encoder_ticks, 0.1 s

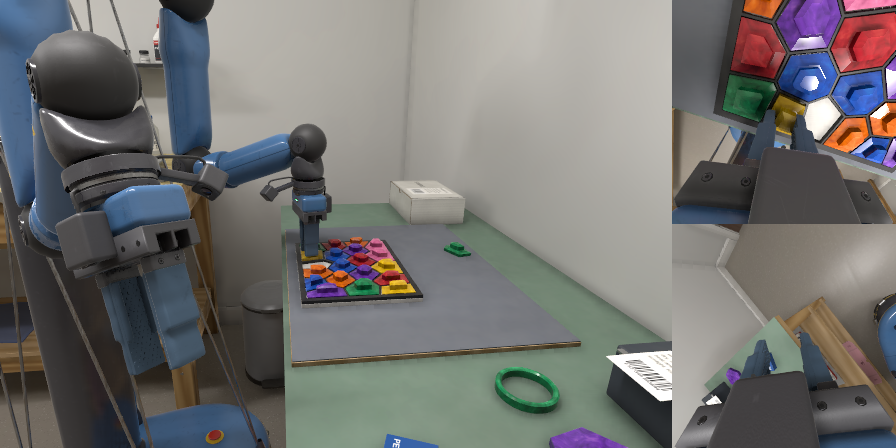R joints 40 -5 137 1 -106 68, 358 -449 177, 34 -27 -90, -88 26 -41, 39. L joints -19 -9 119 0 -110 46, 354 125 44, 0 1 -100, 46 -89 -1, 23. Torso joints 694. Base. Camera 532 -714 377, -14 94 -31, 99 15 1
2507,1991,3607,2054,839,2827,39,1836,1941,3407,2043,797,2572,23,694,0,0,2048

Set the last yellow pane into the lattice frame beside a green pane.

2507,1991,3607,2054,839,2827,39,1836,1939,3399,2043,806,2572,38,694,0,0,2048
